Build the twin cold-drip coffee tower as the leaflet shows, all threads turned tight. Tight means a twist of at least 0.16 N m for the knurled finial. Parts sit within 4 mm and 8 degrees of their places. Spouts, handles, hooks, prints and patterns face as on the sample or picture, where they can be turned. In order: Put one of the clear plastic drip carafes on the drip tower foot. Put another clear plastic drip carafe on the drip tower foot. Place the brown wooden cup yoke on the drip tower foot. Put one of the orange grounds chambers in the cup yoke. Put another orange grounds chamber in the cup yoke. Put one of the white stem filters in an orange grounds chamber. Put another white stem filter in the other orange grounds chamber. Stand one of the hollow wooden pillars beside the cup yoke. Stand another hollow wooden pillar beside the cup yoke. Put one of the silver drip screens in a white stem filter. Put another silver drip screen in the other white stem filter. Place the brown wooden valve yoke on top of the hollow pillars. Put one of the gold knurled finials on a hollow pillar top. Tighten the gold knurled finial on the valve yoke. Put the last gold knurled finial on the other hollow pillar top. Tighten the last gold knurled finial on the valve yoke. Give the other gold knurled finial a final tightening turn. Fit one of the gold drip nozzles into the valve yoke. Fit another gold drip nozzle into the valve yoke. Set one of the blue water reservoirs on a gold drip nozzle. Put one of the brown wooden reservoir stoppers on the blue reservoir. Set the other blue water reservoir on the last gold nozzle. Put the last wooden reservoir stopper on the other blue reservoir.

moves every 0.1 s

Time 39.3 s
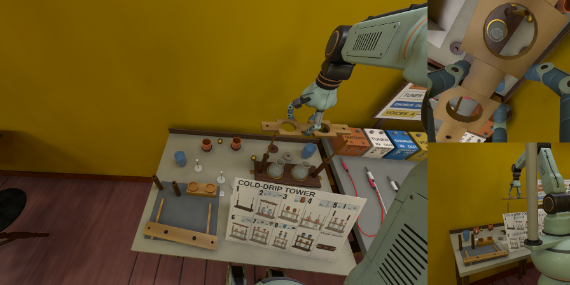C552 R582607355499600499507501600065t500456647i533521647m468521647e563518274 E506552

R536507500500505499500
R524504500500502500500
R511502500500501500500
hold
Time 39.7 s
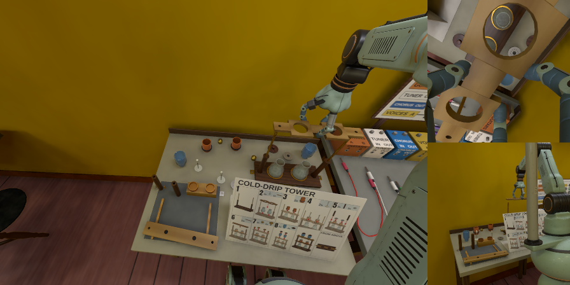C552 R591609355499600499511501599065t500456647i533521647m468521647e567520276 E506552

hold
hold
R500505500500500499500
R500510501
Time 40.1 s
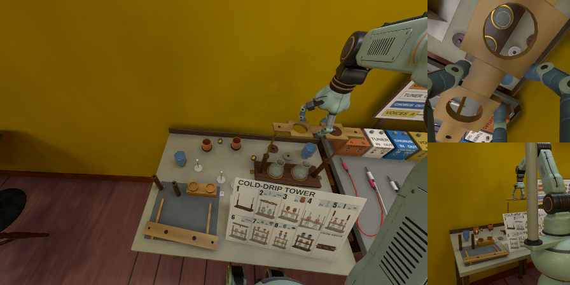C552 R591610355500600499511501599065t500456647i533521647m468521647e567520276 E506552

R499511501499501499500
R500509500
R500507500
R500506500
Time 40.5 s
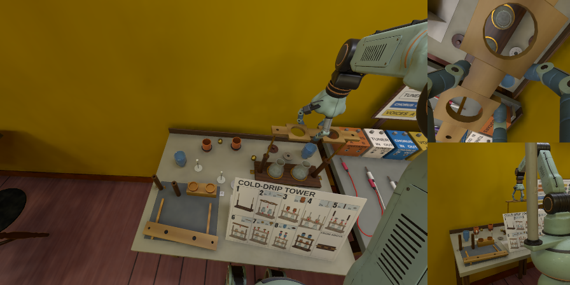C552 R591614355500600499512501599065t500456647i533521647m468521647e567521278 E506552

R500506500
R500506500
hold
hold
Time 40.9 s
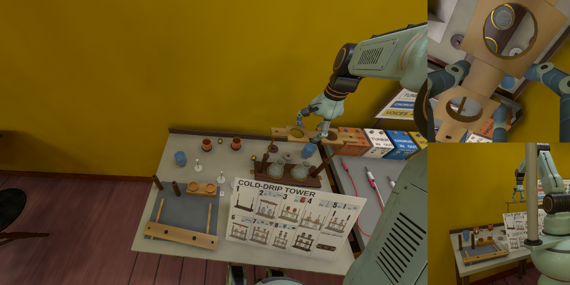C552 R591616355500600499512501599065t500456647i533521647m468521647e568521279 E506552

hold
R500510500
R500522500
R500531500
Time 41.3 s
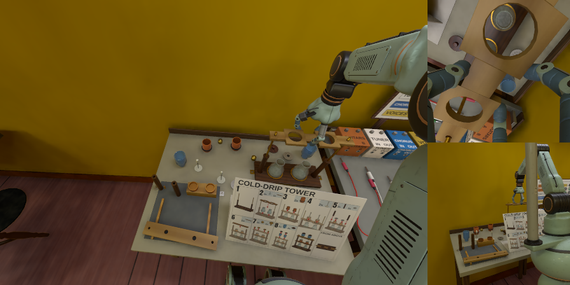C552 R591623355500600498512501599065t500456647i533521647m468521647e568522280 E506552

R500535500
R500536500
R500537500
R500537500
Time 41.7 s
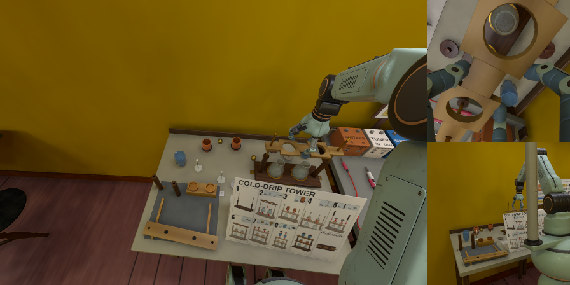C552 R591639355500600498512502599065t500456647i533521647m468521647e570527286 E506552

R500536500
R500531499
R500522499
R500515500
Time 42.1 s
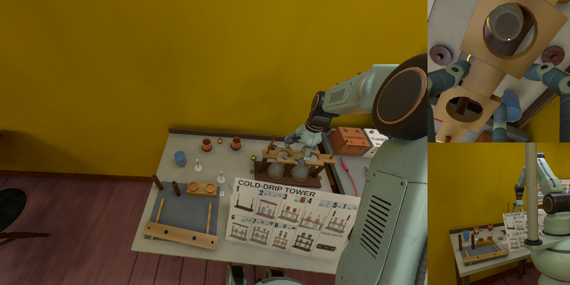C552 R591650355500600498512502599065t500456647i533521647m468521647e571533291 E506552

R500509500
R499504500
hold
R500501500t500505499i503498500m497498500
Rt500507499i505498500m495497500
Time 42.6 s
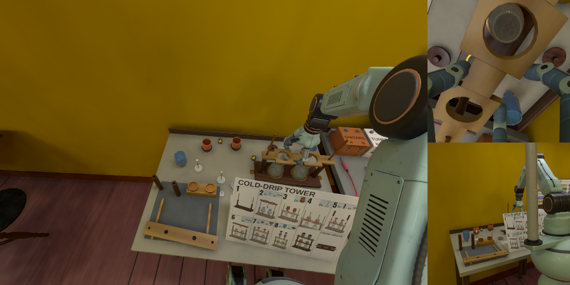C552 R591653355501600499512501599065t500456647i533521647m467521647e571534293 E506552

Rt500507499i503498500m497498500
Rt500503500i500499500m500498500
R500500500t500499500i499499500m501500500
R500495500t500497500i501500500m499501500
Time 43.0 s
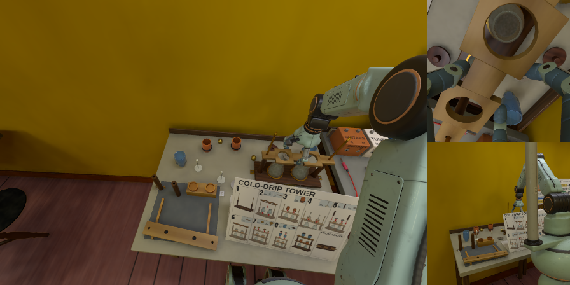C552 R591652355500600498512502599069t500454647i534522647m466523647e571534292 E506552

R500489500t500495500i503501500m497502500
R500486500t500488500i513506500m486506500
R500487500t500491500i512505500m488505500
R500493500t500497500i509504500m491503500
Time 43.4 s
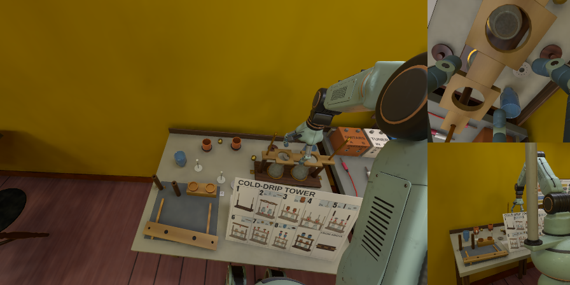C552 R591647355501600499512501599091t500444647i545527647m455527647e571531290 E506552

R500498500t500502499
Ri501500500
hold
R500499502t500506500i495497500m504497500
R499496510t500505500i491495500m509495500
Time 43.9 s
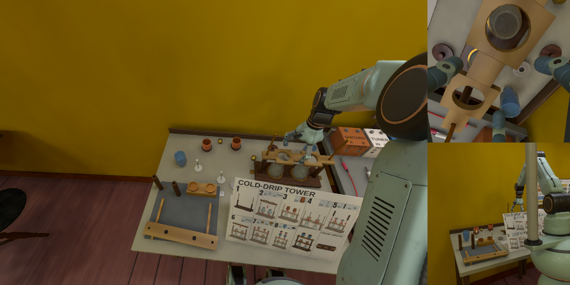C552 R591647355500600498512501599090t500447646i546527647m454527647e571531290 E506552

R498493520t500505500i496497500
R492492532t500505500i496497500m504497500
R484493541501499500500t500505500i497498500m502498500
R471501539t500502500i496498499m503498499
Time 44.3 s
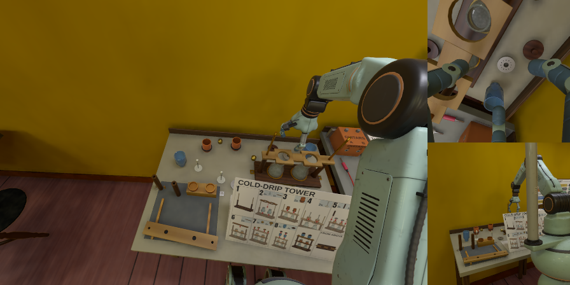C552 R587644369501600499511501599075t500454646i540523647m461522647e569537296 E506552

R460509532t500509499i486492497m514492497
R454515525t500504500i495497499m506497499
R452518519501500501500t500501500i502501500m498501500
R451521516
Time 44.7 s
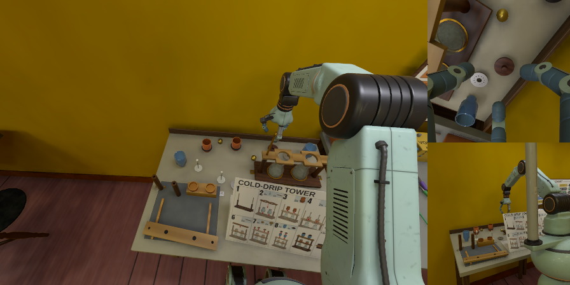C552 R569649380500600499511501599060t500459646i532519645m468518646e562546304 E506552

R451523515t500497500i505503501
R453524514
R454525514
R456525514
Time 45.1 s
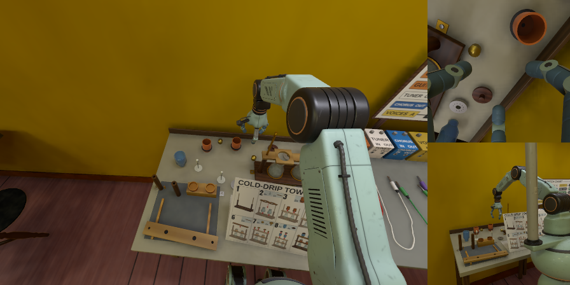C552 R548660387500600499511501599070t500457646i537522646m463521646e552557310 E506552

R460524512
R470519509
R480513506
R490506503
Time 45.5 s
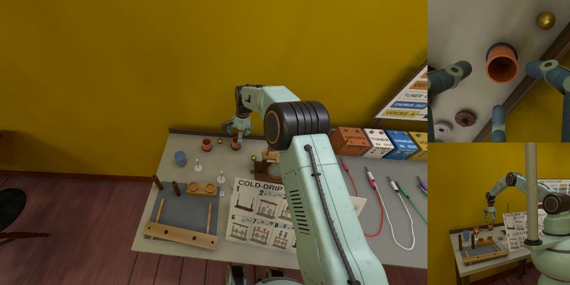C552 R534668391500600499511501599070t500457646i537522646m463521646e544567314 E506552

R497502501
hold
hold
R501506500t500505500i496498500m504498500
